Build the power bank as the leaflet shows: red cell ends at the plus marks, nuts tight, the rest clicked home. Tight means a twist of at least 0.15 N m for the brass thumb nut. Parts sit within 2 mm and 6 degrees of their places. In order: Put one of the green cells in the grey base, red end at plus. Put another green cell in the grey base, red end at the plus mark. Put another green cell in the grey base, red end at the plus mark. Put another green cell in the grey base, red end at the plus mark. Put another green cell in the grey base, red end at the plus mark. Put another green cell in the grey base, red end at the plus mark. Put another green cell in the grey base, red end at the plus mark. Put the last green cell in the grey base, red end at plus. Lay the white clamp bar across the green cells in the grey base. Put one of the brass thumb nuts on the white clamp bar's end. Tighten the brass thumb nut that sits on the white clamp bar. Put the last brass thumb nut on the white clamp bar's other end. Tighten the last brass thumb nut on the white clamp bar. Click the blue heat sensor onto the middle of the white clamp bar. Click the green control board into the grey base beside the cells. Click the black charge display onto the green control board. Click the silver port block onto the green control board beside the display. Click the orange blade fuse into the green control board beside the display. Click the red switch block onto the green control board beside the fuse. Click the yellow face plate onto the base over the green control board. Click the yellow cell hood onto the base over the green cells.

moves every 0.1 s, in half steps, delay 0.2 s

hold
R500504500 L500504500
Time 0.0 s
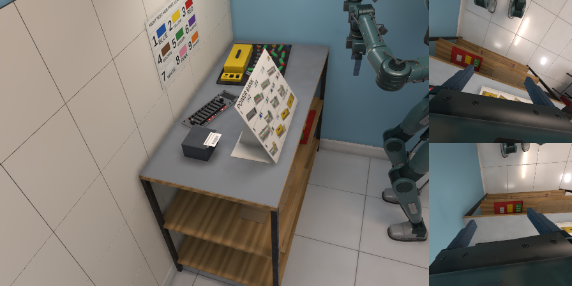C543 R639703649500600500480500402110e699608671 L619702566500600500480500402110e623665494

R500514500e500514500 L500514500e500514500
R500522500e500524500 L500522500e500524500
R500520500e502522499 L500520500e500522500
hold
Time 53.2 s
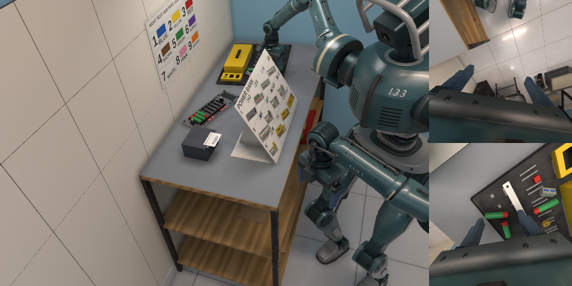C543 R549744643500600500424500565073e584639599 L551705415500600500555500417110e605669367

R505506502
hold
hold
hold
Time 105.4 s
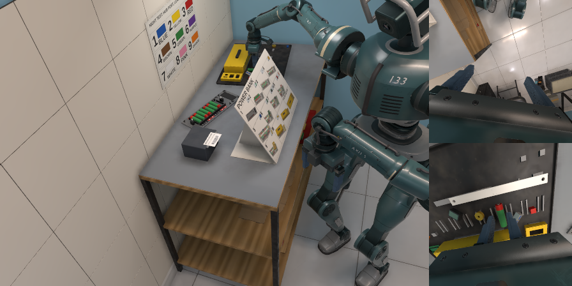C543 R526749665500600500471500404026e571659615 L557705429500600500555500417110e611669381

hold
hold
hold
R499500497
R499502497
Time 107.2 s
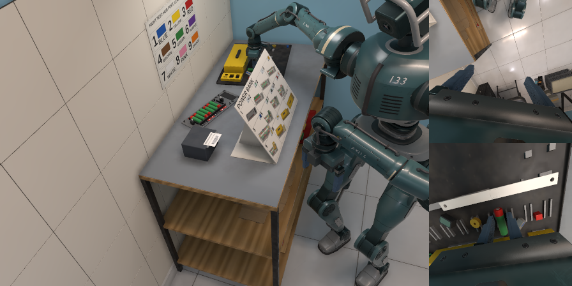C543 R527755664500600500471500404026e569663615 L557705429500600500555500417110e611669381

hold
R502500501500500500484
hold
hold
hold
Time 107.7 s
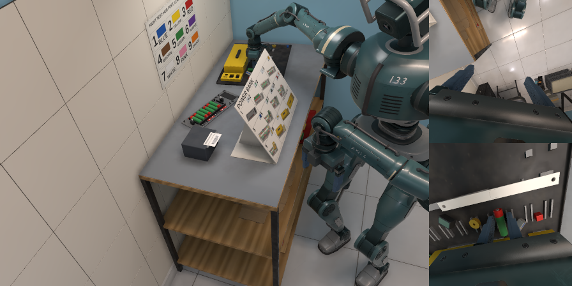C543 R527756664500600500471500404021e569663615 L557705429500600500555500417110e611669381

hold
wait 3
R500472500
R504442500500504500500
R527430494500532500500
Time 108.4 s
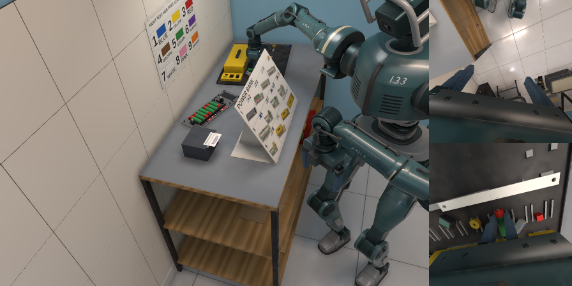C543 R527755664500600500471500404017e570662615 L557705429500600500555500417110e611669381

R550440485500562500500
R567466482499586502500
R575496478499598502500
R582518477499598502500
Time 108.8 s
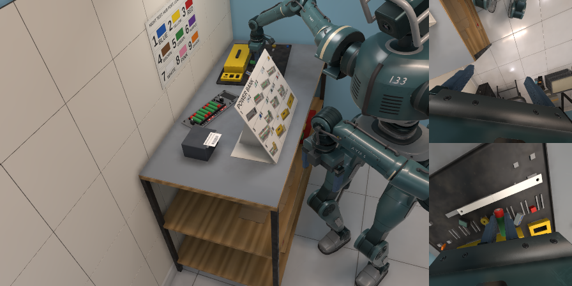C543 R534742663500600501444501417017e580648615 L557705429500600500555500417110e611669381

R581528479500586500500e541476496
R561540485500558500500e531502503
R531546494500528500500e508518506
R510532498
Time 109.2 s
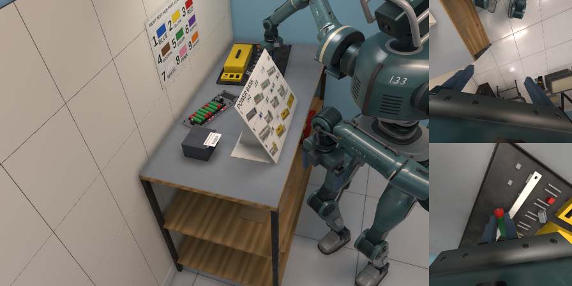C543 R551746658500600501405500470017e588643615 L557705429500600500555500417110e611669381

hold
R500498500500500500500
hold
R500500500
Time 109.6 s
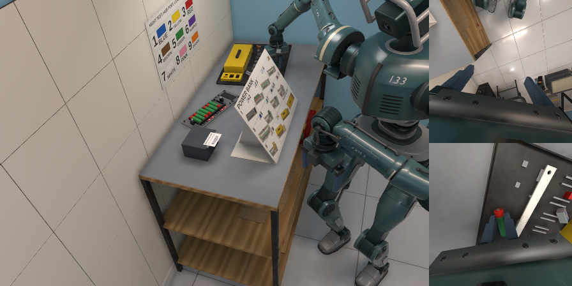C543 R553752657500600500403500477017e588645615 L557705429500600500555500417110e611669381

R500506500
R500512500
R500514500
R500512500
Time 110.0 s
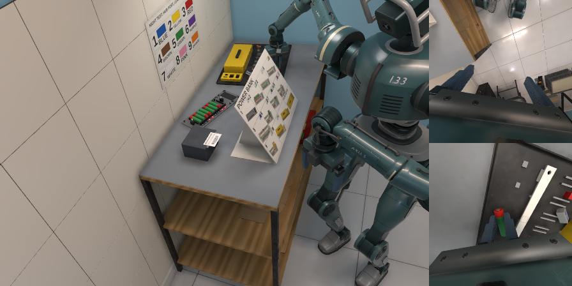C543 R553752657500600500403500477017e588646616 L557705429500600500555500417110e611669381

R500508500
R500506500
R500506500
R500506500
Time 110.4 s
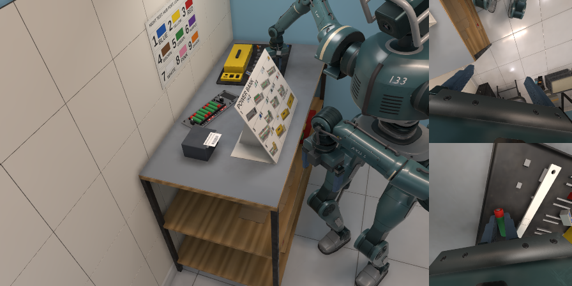C543 R553755657500600500403500477017e587647616 L557705429500600500555500417110e611669381

hold
hold
hold
R500500500500500500514
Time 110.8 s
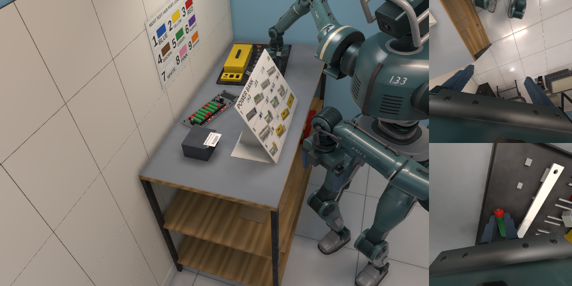C543 R553756657500600500403500477017e587648616 L557705429500600500555500417110e611669381

R500500500500500500507
hold
hold
R500486500
R500458500500498500500
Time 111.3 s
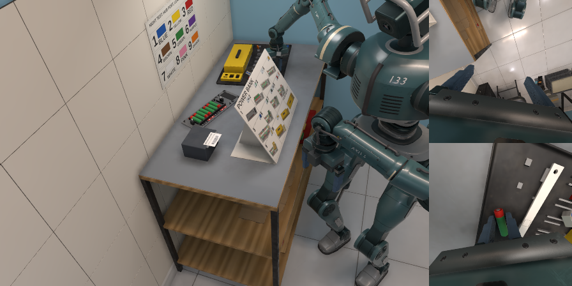C543 R553756657500600500403500477024e587648616 L557705429500600500555500417110e611669381

R499446502500476500500
R497458507500440500500
R496478509498412499500
R498492510498400499500e523516503
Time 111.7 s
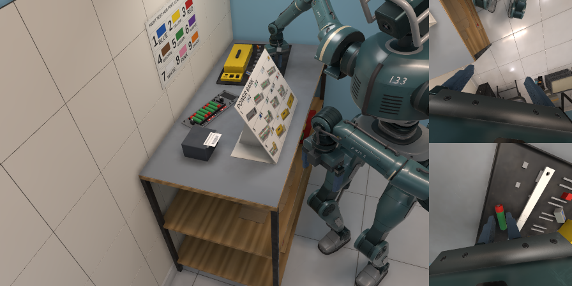C543 R553747658500600500407500464024e591643615 L557705429500600500555500417110e611669381

R499498508500398500540
R500502504501398498540
R499504502501402498540
R501504503500412500538
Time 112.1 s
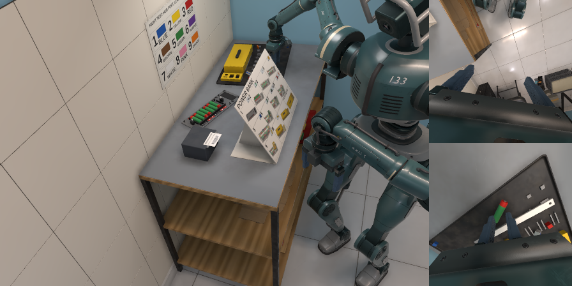C543 R552746660500600500454500411031e596648616 L557705429500600500555500417110e611669381

R501506503500428500500
R499512502500446500500
R500512500500466500500
R500506500
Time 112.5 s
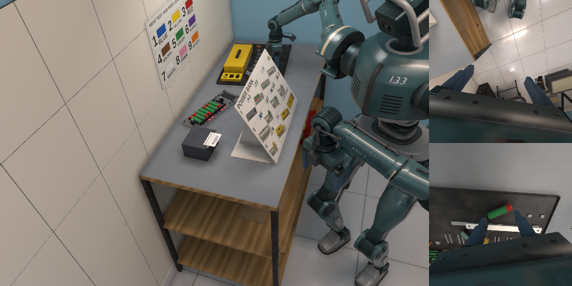C543 R552747660500600500513500401067e599652617 L557705429500600500555500417110e611669381

R500502500
hold
hold
R499510502
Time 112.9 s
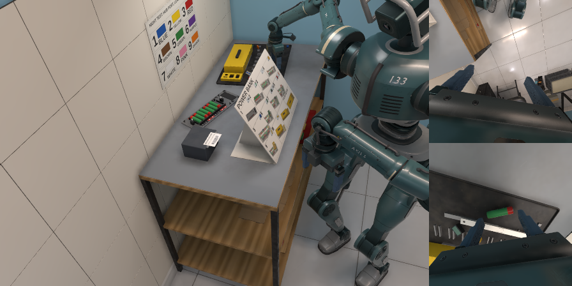C543 R552748660500600500523500403073e599653617 L557705429500600500555500417110e611669381

R499518502
R499522502
R500520500
R500514500
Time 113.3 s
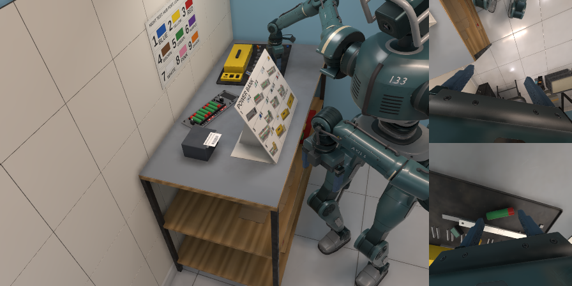C543 R552751660500600500523500403073e598654617 L557705429500600500555500417110e611669381

R500510500
R500508500
R500508500
hold
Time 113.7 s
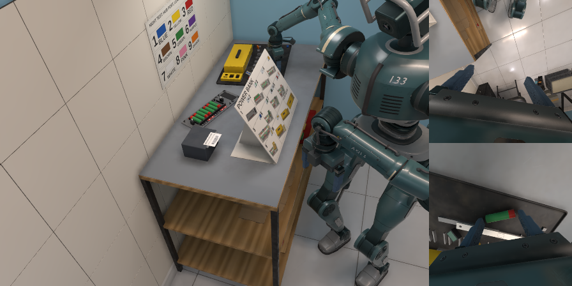C543 R552754660500600500523500403073e598657618 L557705429500600500555500417110e611669381

hold
hold
R500500500500500500484
hold
hold
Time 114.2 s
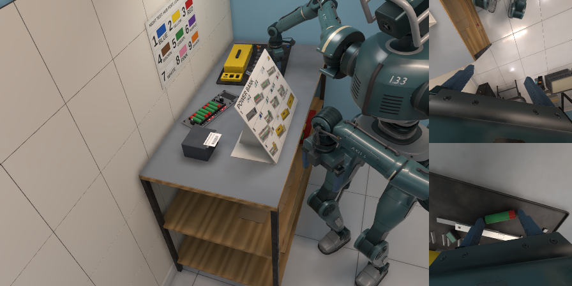C543 R552754660500600500523500403073e597657618 L557705429500600500555500417110e611669381

hold
R500484500e496484498
R500456500
R478438486500498500500
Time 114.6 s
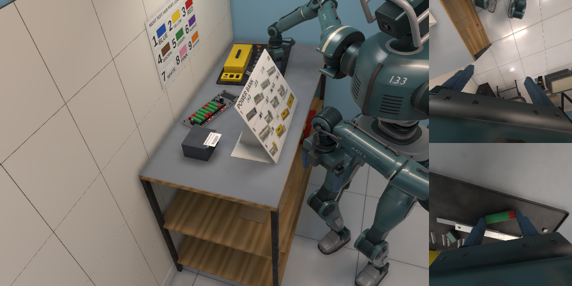C543 R552754660500600500523500403064e597656618 L557705429500600500555500417110e611669381

R440440463500494500500
R405454443500490500500
R386464432500488500500
R379470427498488499500
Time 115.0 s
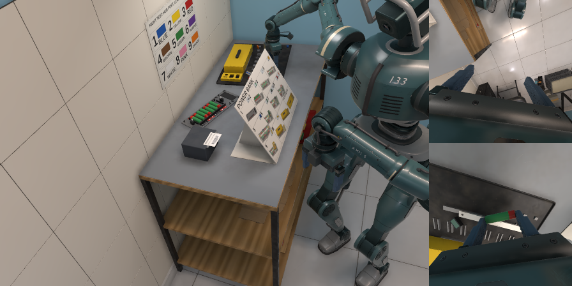C543 R544742656500600500525500403064e594648616 L557705429500600500555500417110e611669381

R381472428500488500500
R382474426500488500500
R380478421500486500500
R384484416499484502500
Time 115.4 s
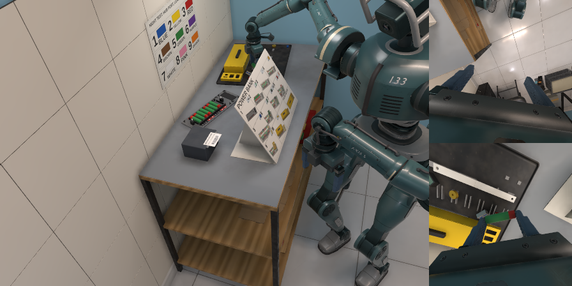C543 R519736640500600500534500406064e579647615 L557705429500600500555500417110e611669381

R388494411499482502500
R396506404500478500500
R407524398500470500500
R419534401500460500500
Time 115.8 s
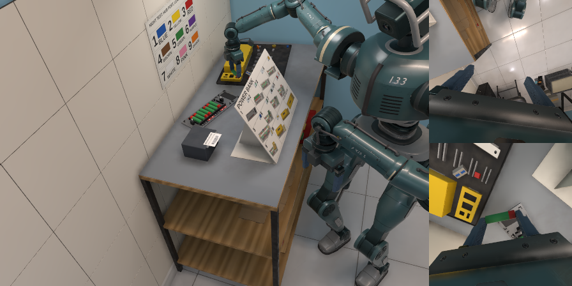C543 R494733622500600500546500411064e562654612 L557705429500600500555500417110e611669381

R428540411500450500500
R449546438499458502500
R474554469499476502500
R496544494
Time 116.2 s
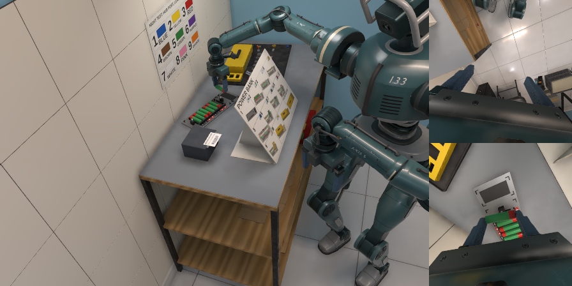C543 R478740602501600500570500429064e548665605 L557705429500600500555500417110e611669381

R502522501
R500504500
hold
hold
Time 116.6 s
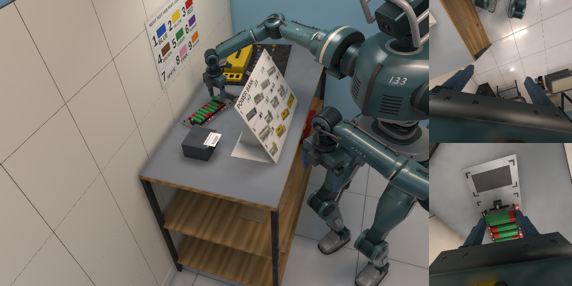C543 R476748600500600500575500433064e547667604 L557705429500600500555500417110e611669381

hold
R502506501
R502510501
R500510500
R500506500
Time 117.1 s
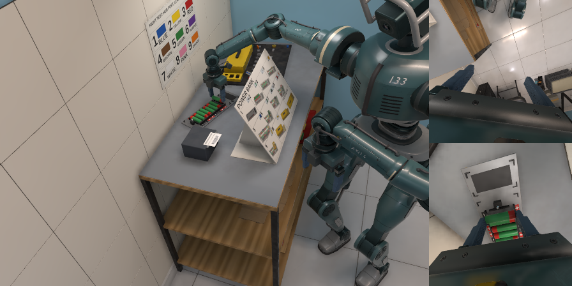C543 R476749600500600500574500433064e546667604 L557705429500600500555500417110e611669381

R499506502
R499504502
R500504500
R500504500
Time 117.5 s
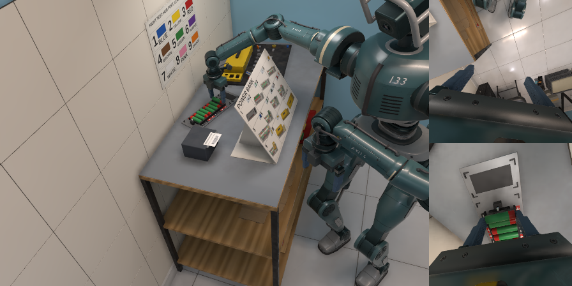C543 R476750600500600500575500433064e546668603 L557705429500600500555500417110e611669381

hold
hold
hold
R500506500
R500512500
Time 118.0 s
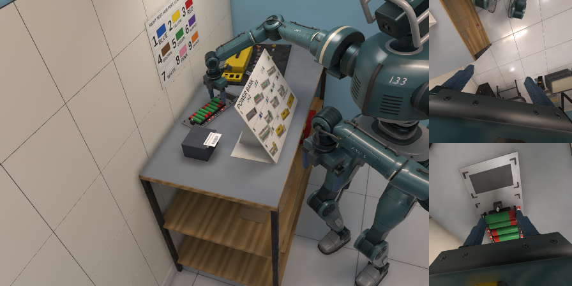C543 R476751600500600500574500433064e546668603 L557705429500600500555500417110e611669381

R500512500
R500508500
hold
R500502500500502500514
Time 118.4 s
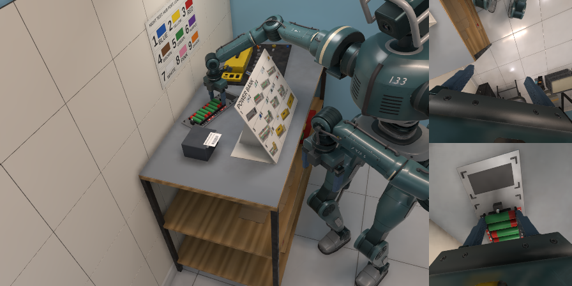C543 R476753600500600500574500433064e545668603 L557705429500600500555500417110e611669381

R500500500500502500507
R500500500500500500500
hold
R500496500
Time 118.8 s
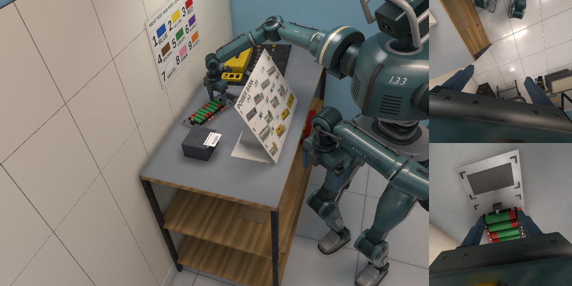C543 R476753600500600500574500433071e545669603 L557705429500600500555500417110e611669381

R500474500
R504448502500504500500
R517426516500522500500
R533422534500546500500
R550438555500572500500
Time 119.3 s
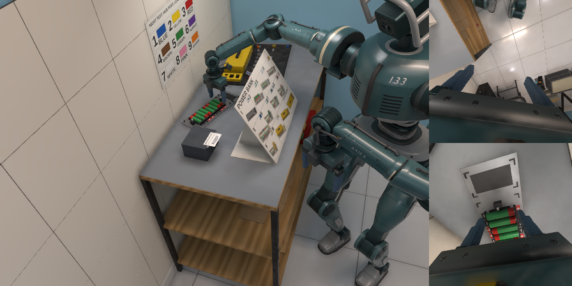C543 R477746601500600500572500431071e549664605 L557705429500600500555500417110e611669381

R564460568498590499460
R574476576498598499460e566456525
R576484580500600500460
R580492581500600500500
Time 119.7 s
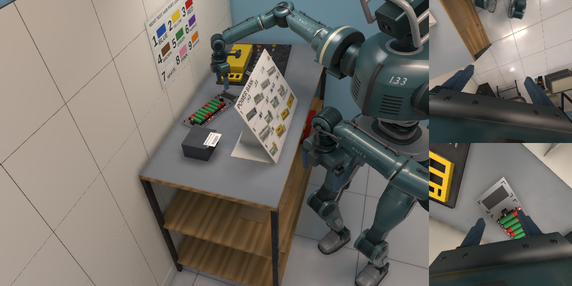C543 R488734613500600500525500403062e561654611 L557705429500600500555500417110e611669381

R584498583500598500500
R586504584500598500500
R585510579500598500500
R581516569500598500500
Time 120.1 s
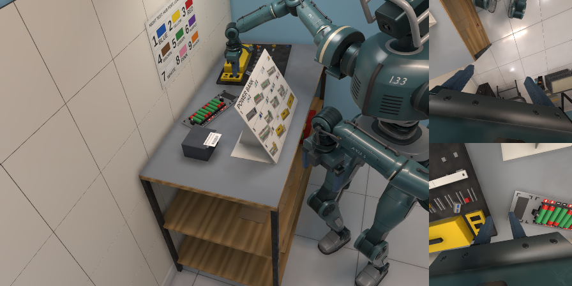C543 R505733630500600500453500412027e573646614 L557705429500600500555500417110e611669381

R578520561500598500500
R574526550500598500500
R572532545500596500500
R563534535500586500500
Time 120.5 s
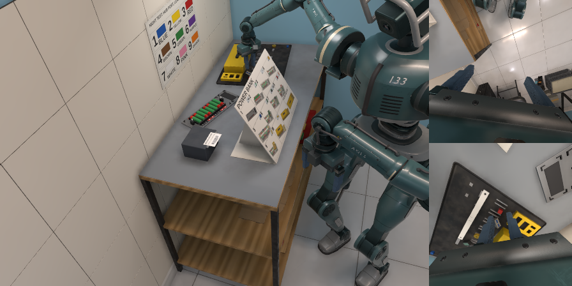C543 R523737645500600500406500466027e580643614 L557705429500600500555500417110e611669381

R551534527502572501500
R532540516502546501500
R514542508500520500500
R502528501
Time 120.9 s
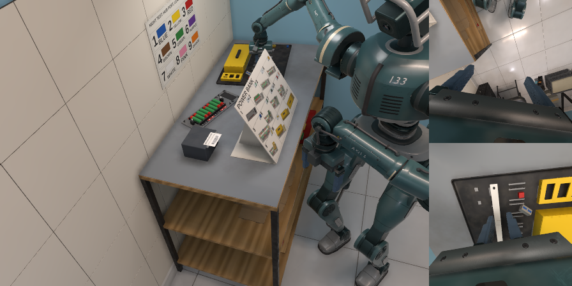C543 R535744652500600500403500525027e582644614 L557705429500600500555500417110e611669381

R500510500
hold
R500500500
R500502500
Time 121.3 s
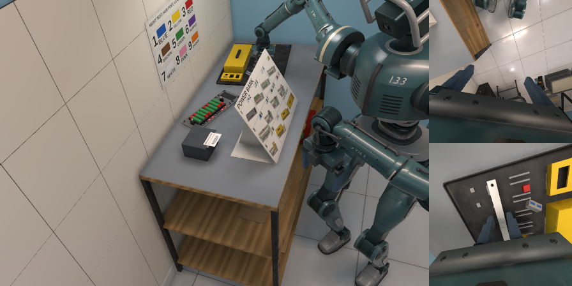C543 R536749652500600500404500529027e580646615 L557705429500600500555500417110e611669381

R502510501
R502518501
R500524500
R500522500
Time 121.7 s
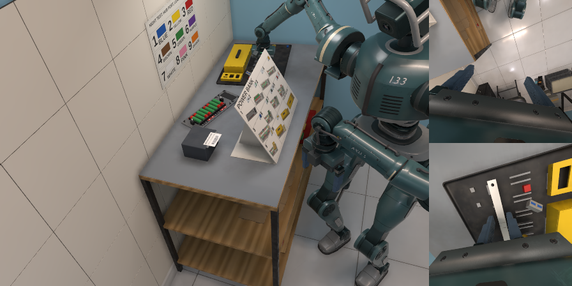C543 R536750652500600500404500528027e580647615 L557705429500600500555500417110e611669381

R500516500
R502512501
R500510500
R500508500
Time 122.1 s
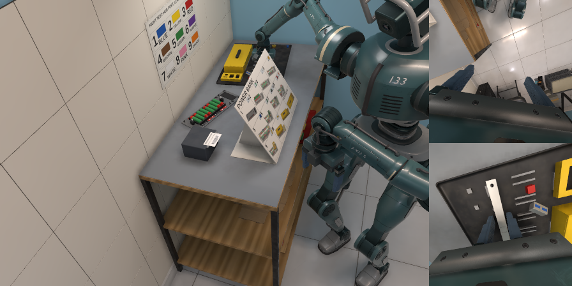C543 R536755652500600500404500528027e579649615 L557705429500600500555500417110e611669381

hold
hold
hold
R500500500500500500484
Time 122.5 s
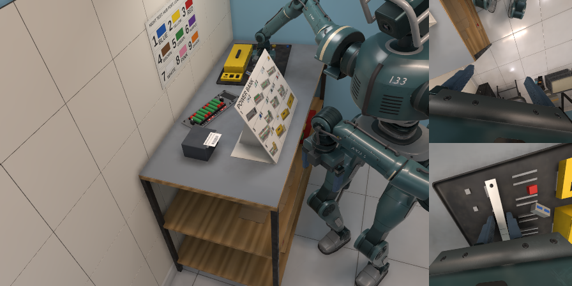C543 R537756652500600500404500528027e578650616 L557705429500600500555500417110e611669381

hold
hold
hold
R500484500
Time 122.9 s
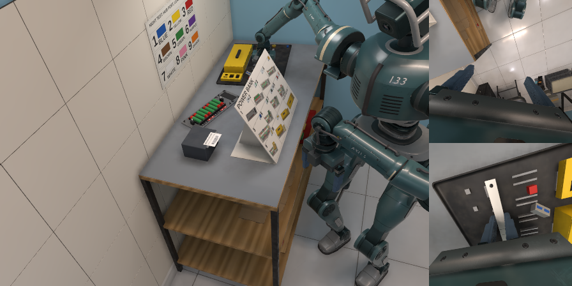C543 R537756652500600500404500528017e578650616 L557705429500600500555500417110e611669381

R500456500
R489428495500488500500
R466410483500466500500
R446416470500442500500
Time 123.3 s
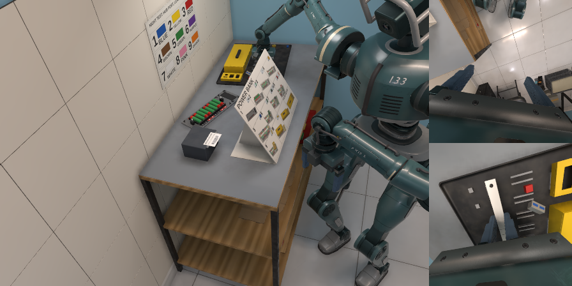C543 R536747652500600500403500525017e581645615 L557705429500600500555500417110e611669381

R429436462501426498500
R428458464499426497500
R441474470498440499500
R462484481499462502500
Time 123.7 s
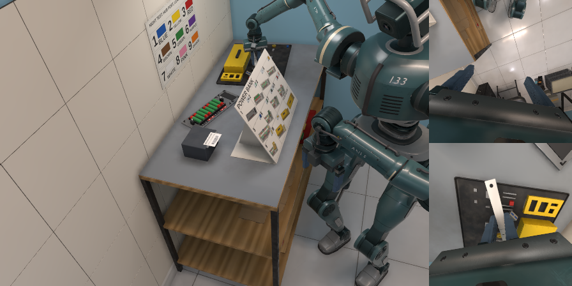C543 R522733645501600500403501477017e580641613 L557705429500600500555500417110e611669381

R484492491500482500500
R496500498500496500500
hold
hold
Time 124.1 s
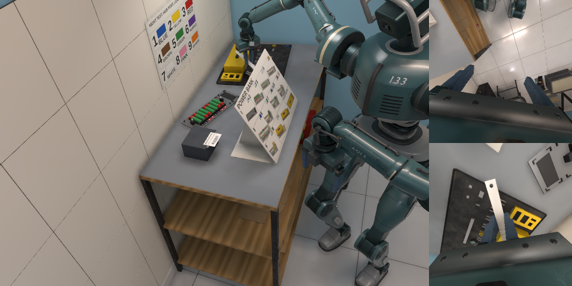C543 R518731642500600500408500460017e578642613 L557705429500600500555500417110e611669381

B498499505
B490494518
B479488536
B470482551
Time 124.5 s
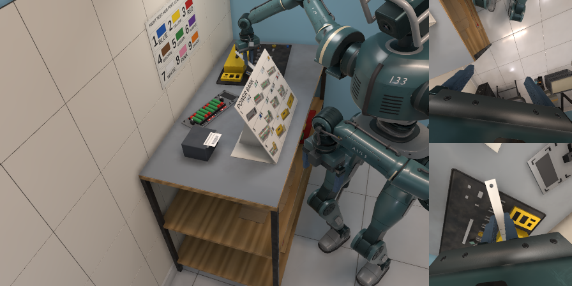C543 R515731641500600500409500459017e577642614 L559706428500600500557500418110e614669382

B466480559
B465479561
B469482554
B477486540
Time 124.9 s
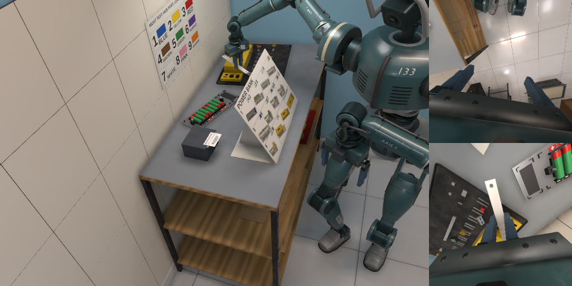C543 R500731635500600500417500445017e565642617 L578705432500600500570500428110e640669395

B488493521
hold
hold
R500498497
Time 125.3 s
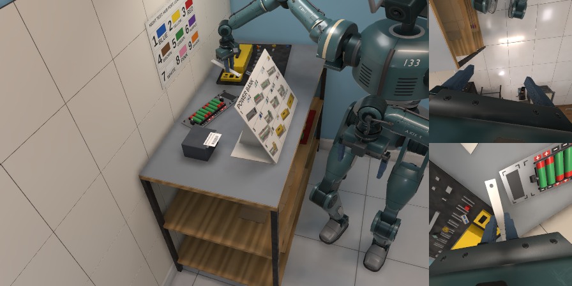C543 R493731631500600500421500438017e559642619 L587705435500600500575500434110e652669402

hold
hold
hold
R491502482500478500500
R480506464500454500500
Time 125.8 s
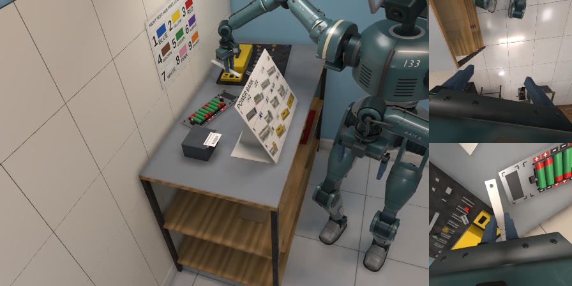C543 R493731631500600500421500438017e560642618 L587705434500600500575500434110e652669402

R468512441500428500500
R460516429500410500500
R455520422501400498500
R451522420500398500500
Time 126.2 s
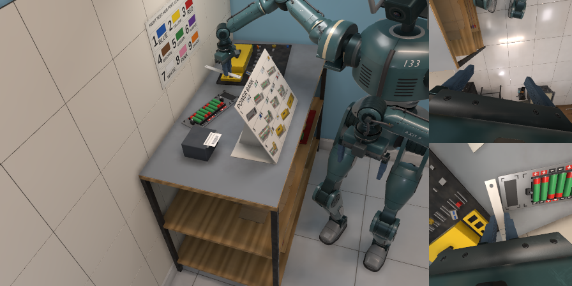C543 R490732623500600500444500417017e557644618 L587705435500600500575500434110e652669402

R449522420500396500500
R447524422500396500500
R448528430500406500500
R454530440500418500500
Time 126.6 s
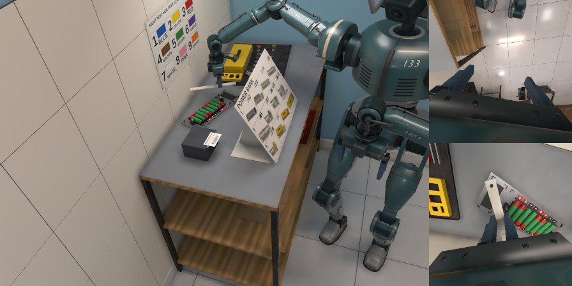C543 R478737604500600500526500403017e545654613 L587705435500600500575500434110e652669402

R467534458502440501500
R480538477502464501500
R492526491499484502500
hold
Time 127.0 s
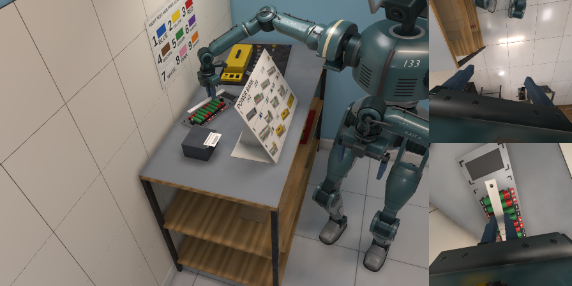C543 R470744593500600500571500430017e537661607 L587705435500600500575500434110e652669402

hold
R500498500
hold
hold
